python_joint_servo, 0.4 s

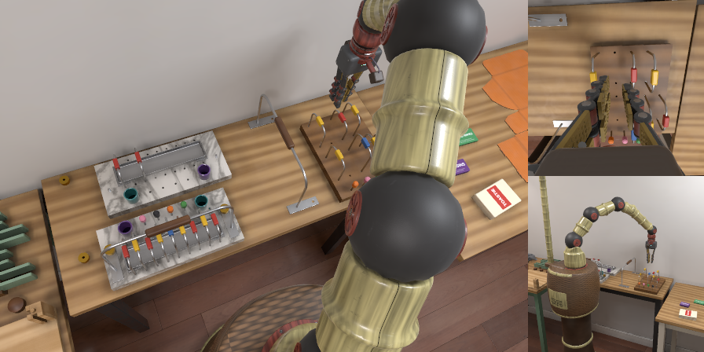R joints 29 40 25 67 1 49 -36, 645 -344 174, 0 1 -100, 11 -99 -1, 18. Torso joints 412. Base. Camera 85 142 1005, 40 -22 -89, -30 -95 10
arm.servo_j([0.514, 0.692, 0.436, 1.167, 0.011, 0.848, -0.637])
arm.gripper.move(0.018)
torso.move(0.412)
base.move(0.000, 0.000, 0.000)

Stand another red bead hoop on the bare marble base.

arm.servo_j([0.558, 0.791, 0.431, 1.094, 0.003, 0.819, -0.674])
